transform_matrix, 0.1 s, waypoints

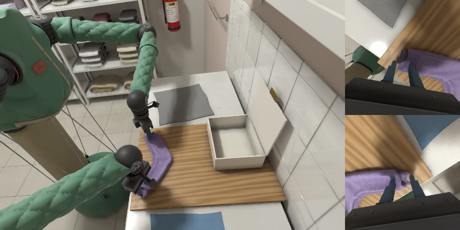R 580 -482 26, 0 1 -100, -45 -89 -1, 38. L 582 -201 29, 0 0 -100, 45 -89 0, 32. Camera 767 -846 750, -5 72 -69, 99 -4 -12
right matrix: 0.892 -0.451 0.002 0.580 -0.451 -0.892 0.006 -0.482 -0.001 -0.006 -1.000 0.026; gripper: 0.038
left matrix: 0.892 0.453 0.005 0.582 0.453 -0.892 0.002 -0.201 0.005 0.001 -1.000 0.029; gripper: 0.032

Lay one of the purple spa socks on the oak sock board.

right matrix: 0.899 -0.437 0.003 0.571 -0.437 -0.899 0.004 -0.499 0.001 -0.004 -1.000 0.028
left matrix: 0.898 0.441 0.000 0.574 0.441 -0.898 0.001 -0.184 0.001 -0.001 -1.000 0.031
